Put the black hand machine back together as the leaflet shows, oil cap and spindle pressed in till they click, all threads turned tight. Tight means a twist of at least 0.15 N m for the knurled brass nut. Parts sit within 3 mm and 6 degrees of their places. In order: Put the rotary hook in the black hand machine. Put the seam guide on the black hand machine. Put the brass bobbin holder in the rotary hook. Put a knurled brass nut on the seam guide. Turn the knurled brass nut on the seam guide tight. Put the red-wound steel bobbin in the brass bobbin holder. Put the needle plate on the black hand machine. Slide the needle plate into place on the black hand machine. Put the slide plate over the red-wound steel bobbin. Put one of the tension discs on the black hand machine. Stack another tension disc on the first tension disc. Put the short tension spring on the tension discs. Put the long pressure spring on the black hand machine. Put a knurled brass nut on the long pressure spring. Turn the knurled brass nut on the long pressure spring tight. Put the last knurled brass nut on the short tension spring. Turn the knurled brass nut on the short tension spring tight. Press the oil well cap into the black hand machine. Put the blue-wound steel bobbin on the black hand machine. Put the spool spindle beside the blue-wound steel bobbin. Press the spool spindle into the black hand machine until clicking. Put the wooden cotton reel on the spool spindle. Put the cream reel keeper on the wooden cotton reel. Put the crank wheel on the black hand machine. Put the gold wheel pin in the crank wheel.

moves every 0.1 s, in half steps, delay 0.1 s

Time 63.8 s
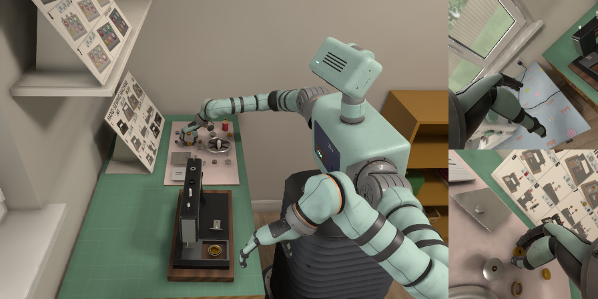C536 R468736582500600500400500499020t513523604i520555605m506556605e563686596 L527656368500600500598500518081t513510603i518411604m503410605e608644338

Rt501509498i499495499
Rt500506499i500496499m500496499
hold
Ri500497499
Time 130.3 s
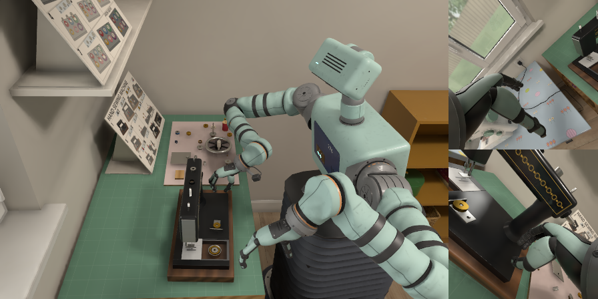C536 R503718490484599499401484499027t513520604i520559606m506559605e518677564 L527656368500600500598500518081t513510603i518411604m503410605e608645338

R465510600501500508500e555438597
R462510600501498508500e557432583
R459510597501498508500e560436571
R458512596499498507500e557440556
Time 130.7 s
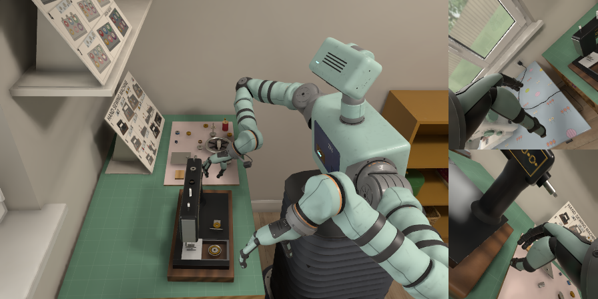C536 R495721512478598499402478498029t512518604i520560606m506560605e530664585 L527656368500600500598500518081t513510603i518411604m503410605e608644338

R455510593499500507500e552446544
R453510592499500507500e544456531
R450510589501498508500e537466522
R450510584501498508500e528472517
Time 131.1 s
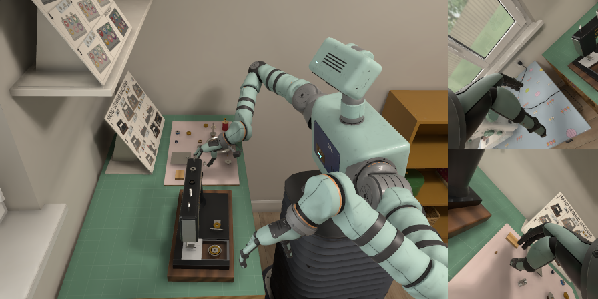C536 R485723532473596499404473497029t512518605i520560606m506560605e542652596 L527656368500600500598500518081t513510603i518411604m503410605e608644338

R453510574499500507500
R460510563498500506500
R468508552499500504500
R475508537500500503500
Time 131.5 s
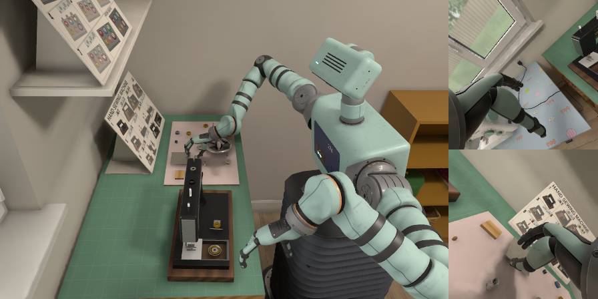C536 R474726549468595499405468496029t512518605i520560606m506560605e547648598 L527656368500600500598500518081t513510603i518411604m503410605e608644338

R484508524500500503500
R492506515500500503500
R496502507
hold
